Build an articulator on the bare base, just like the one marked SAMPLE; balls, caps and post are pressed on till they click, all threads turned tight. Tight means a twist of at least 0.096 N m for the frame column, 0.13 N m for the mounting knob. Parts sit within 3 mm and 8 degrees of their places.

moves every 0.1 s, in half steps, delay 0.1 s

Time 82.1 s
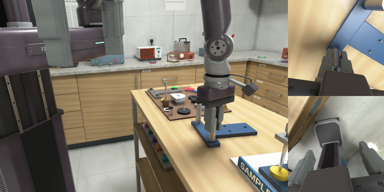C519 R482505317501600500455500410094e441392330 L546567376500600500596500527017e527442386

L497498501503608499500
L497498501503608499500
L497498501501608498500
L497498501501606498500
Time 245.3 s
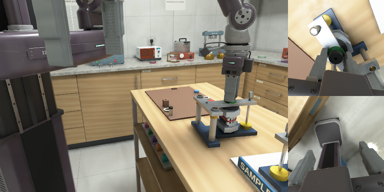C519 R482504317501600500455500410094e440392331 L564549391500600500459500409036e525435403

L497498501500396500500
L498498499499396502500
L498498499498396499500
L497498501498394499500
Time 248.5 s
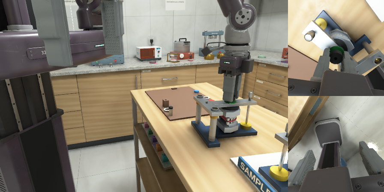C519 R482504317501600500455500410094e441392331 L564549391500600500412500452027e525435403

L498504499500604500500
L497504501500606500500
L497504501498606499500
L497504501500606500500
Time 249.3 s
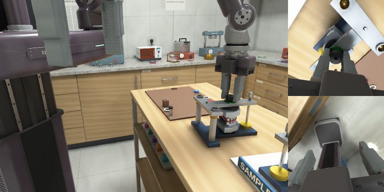C519 R482504317501600500455500410094e441392331 L564549391500600500454499589027e525435403

L497498501500558500500
L497498501498532499500
hold
hold
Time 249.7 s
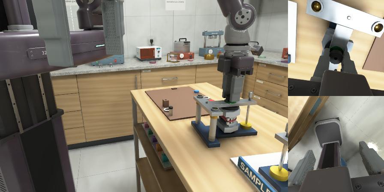C519 R482504317501600500455500410094e440392331 L564549391500600500480500598027e525435403

hold
L498498499500478500510
L498498499500452500509
L497498501500426500500
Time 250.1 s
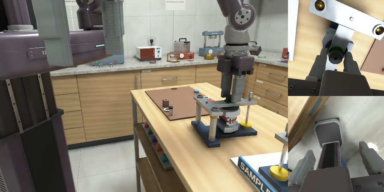C519 R482504317501600500455500410094e440392331 L564549391500600500463500593037e525435403

L497498501500406500500
L498498499500398500500
L498498499500396500500
L497500501500394500500
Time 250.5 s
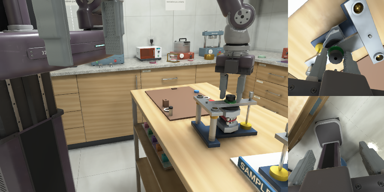C519 R482504317501600500455500410094e440392331 L564549391500600500410500543036e525435403

L497500501500394500500
L498498499500396500500
L498498499498396499500
L497498501497396501500
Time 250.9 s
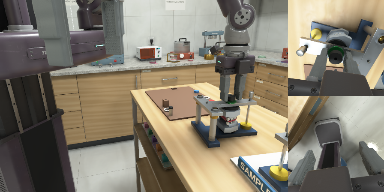C519 R482504317501600500455500410094e440392331 L564549391500600500406500465036e525435403

L497498501499396502500
L500498500500396500500
L498498499500396500500
L497498501500396500500
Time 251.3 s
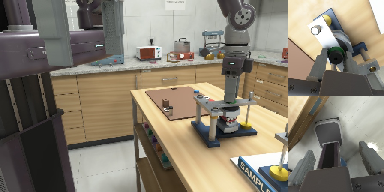C519 R482504317501600500455500410094e440392331 L564549391500600500459500409036e525435403

L497498501498394499500
L497498501498396499500
L497498501499396502500
L498498499499396502500
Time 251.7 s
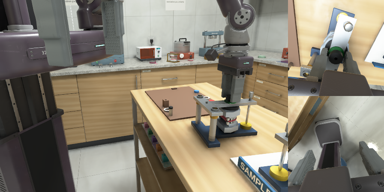C519 R482504317501600500455500410094e440392331 L564549391500600500537500407036e525435403

L498498499500396500500
L498498499498396499500
L498498499498396499500
L497498501500396500500
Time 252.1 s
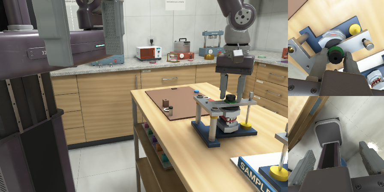C519 R482504317501600500455500410094e440392331 L564549391500600500592500462036e525435403

L497498501500396500500
L497498501500396500500
L497498501500398500500
L498498499500416500500
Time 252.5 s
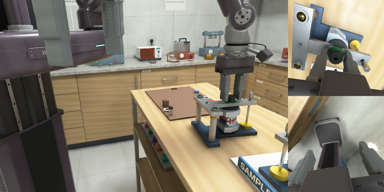C519 R482504317501600500455500410094e440392331 L564549391500600500596500530036e525435403

L498498499500446500464
L498498499500490500500
L497498501501534498500
L499500502501570498500
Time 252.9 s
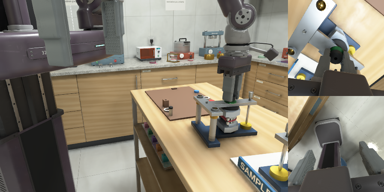C519 R482504317501600500455500410094e440392331 L564549391500600500587500549025e525435403

L499502502500592500500
L499504502500600500500
L500504500501602498500
L498504499501602498500
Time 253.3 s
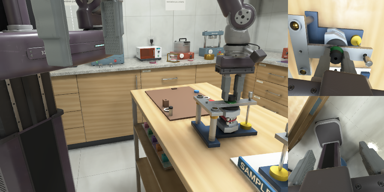C519 R481504317501600500455500410094e440392331 L564549391500600500598500478025e525435403

L500504500500602500500
L499504502500602500500
L497504501498602499500
L498504499501602498500
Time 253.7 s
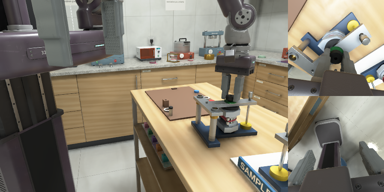C519 R482505317501600500455500410094e441392330 L564549391499600500554500416025e525435403

L498504499501602498500
L499504502500604500500
L499504502500602500500
L498504499500602500500
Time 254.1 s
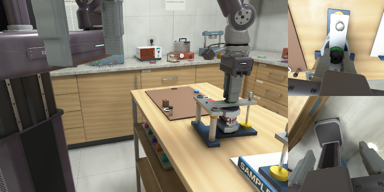C519 R482504317501600500455500410094e441392330 L564549391500600500480500402025e525435403

L498504499500602500500
L497504501498602499500
L497504501498602499500
L498504499500602500500
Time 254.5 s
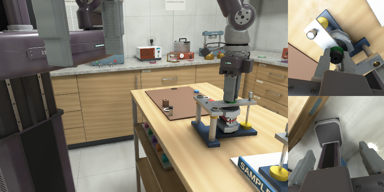C519 R482504317501600500455500410094e441392330 L564549391500600500418500443025e525435403

L498504499500604500500
L497504501500602500500
L497504501500602500500
L497504501500602500500
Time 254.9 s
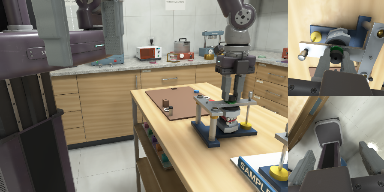C519 R482504317501600500455500410094e441392331 L564549391500600500402499518025e525435403

L497504501500598500500
L497504501500582500500
L497504501501560498500
L497504501501546498500
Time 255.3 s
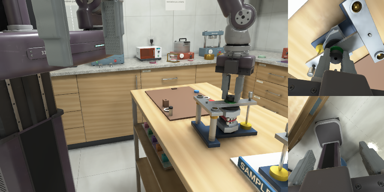C519 R482504317501600500455500410094e441392330 L564549391500600500429500571025e525435403

L497504501500540500500
L497504501500538500500
L497504501500536500500
L497504501500522500500
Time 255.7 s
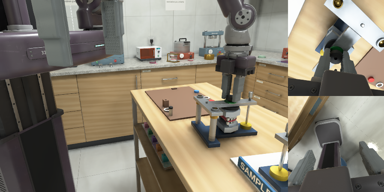C519 R482504317501600500455500410094e441392331 L564549391499600500452500588025e525435403

hold
hold
L497504501500514500500
L497504501500526500500
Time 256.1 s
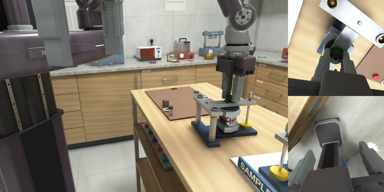C519 R482504317501600500455500410094e441392331 L564549391499600500458500591025e525435403

L497504501501530498500
L497504501501528498500
L497504501500518500500
hold
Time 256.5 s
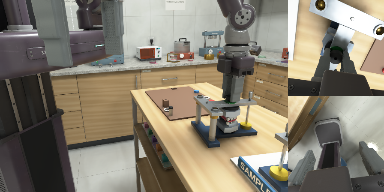C519 R482504317501600500455500410094e441392331 L564549391500600500475500597025e525435403

hold
L497502501
L497500501500502500512
L497498501
hold
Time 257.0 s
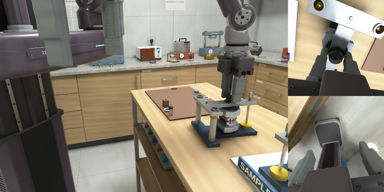C519 R482505317501600500455500410094e440392331 L564550391500600500476500597037e525435403

hold
L497494501
L498478506500496500500
L498462514500490500500
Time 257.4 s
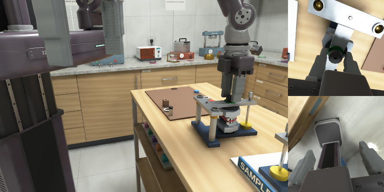C519 R482504317501600500455500410094e440392331 L564548392500600500475500597037e524434403

L500466530500480500500
L502478545500470500503
L503490554500464500500
L504500556500464500500
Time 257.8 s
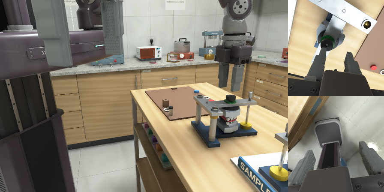C519 R482504317501600500455500410094e440392331 L564542400500600500456500590040e523429409

L504510556500464500500
L504514556500464500500
L502516555502464501500
L502518555502464501500
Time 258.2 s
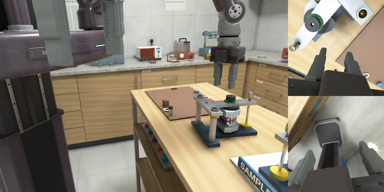C519 R482504317501600500455500410094e440392331 L566546412499600500433500574040e525431416

L505520554501464498500
L502522555501464498503
L502522555500464500500
L502520555500464500500
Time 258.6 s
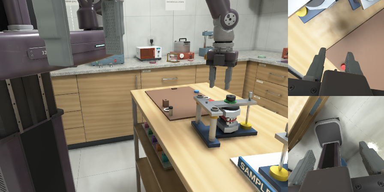C519 R482504317501600500455500410094e440392331 L567551424499600499415500553043e528436424

L505520554503464499500
L503522554503464499500
L503520554501464498500
L502520555500464500503
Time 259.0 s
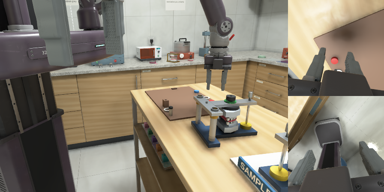C519 R482504317501600500455500410094e440392331 L568556437500600500404500527043e529440432

L503520554500464500500
L503520554503464499500
L503520554503464499500
L503520554501464498500
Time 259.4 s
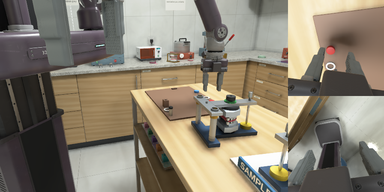C519 R482504317501600500455500410094e440392331 L569561449500600500400500500046e531446439

L503520554500464500500
L501520553500464500500
L501520553501466498500
L501520548503468499500
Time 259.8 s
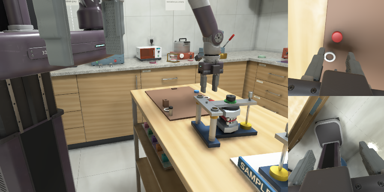C519 R482504317501600500455500410094e440392331 L570566461500600499404499473046e531453447

L502518536503476499500
L500514524501484498500
L499506513500492500500
hold
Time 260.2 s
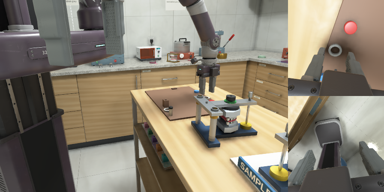C519 R482504317501600500455500410094e440392330 L571570467499600500408499460046e531457450

hold
L497498497501500498500
hold
L498498499
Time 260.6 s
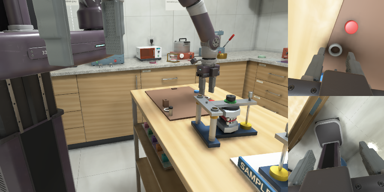C519 R482504317501600500455500410094e440392330 L571570466500600500408500460046e531457450

hold
L499510502
L499524502
L497526501
L498522499
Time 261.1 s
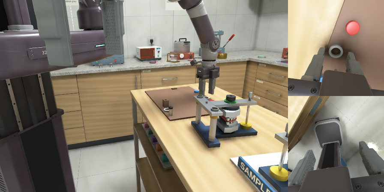C519 R482504317501600500455500410094e441392331 L571573467500600500408500460046e531462451

L498512499
hold
hold
L496498498500500500460
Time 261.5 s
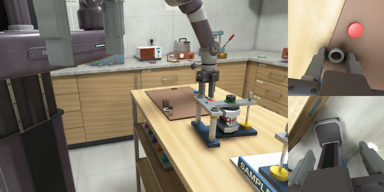C519 R482504317501600500455500410094e440392331 L571576467500600500408500460046e532463451

L496498498500500500460
L498498499500500500465
hold
hold
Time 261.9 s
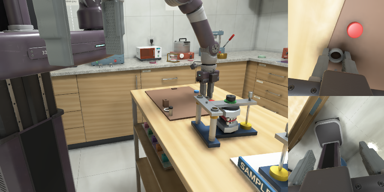C519 R482504317501600500455500410094e440392330 L571576467500600500408500460030e532463451

hold
hold
hold
L496496498
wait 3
L495476491500498500500
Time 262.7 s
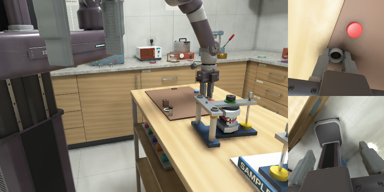C519 R482504317501600500455500410094e440392330 L571576467500600500408500460030e532463451

L491454481500494500500
L482444457500484500500
L469444432500474500500
L462448416499468502500
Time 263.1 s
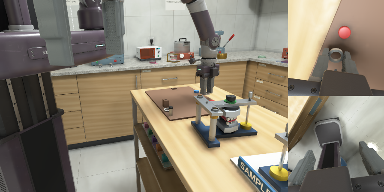C519 R482504317501600500455500410094e440392330 L567566458501600501414501449030e530450445

L457454407497464501500
L457460407497464501500
L457460407497464501500
L456458407497464501500
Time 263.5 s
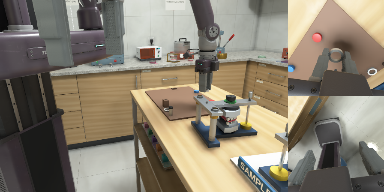C519 R482504317501600500455500410094e441392331 L559556438501600501431501428030e526437433

L456458405499464502500
L456460405499464502500
L458462406497464501500
L459468408497464503500
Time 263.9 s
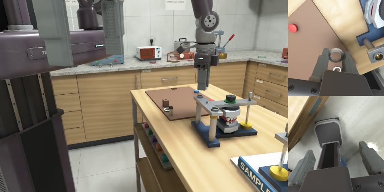C519 R482504317501600500455500410094e441392331 L551549421501600501450502414030e522429422

L461474413497468503500
L469486432497474501500
L480498456497482501500
L490502478
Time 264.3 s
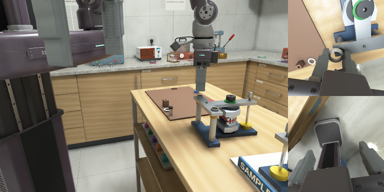C519 R482505317501600500455500410094e441392331 L543545404500600501471501404030e516424410

hold
hold
hold
hold
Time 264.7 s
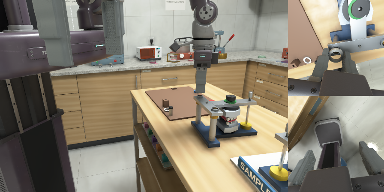C519 R482504317501600500455500410094e440392331 L543545403499600500472500404030e516424409

L498504499
L498508499
L497510501
L497508501
L497508501
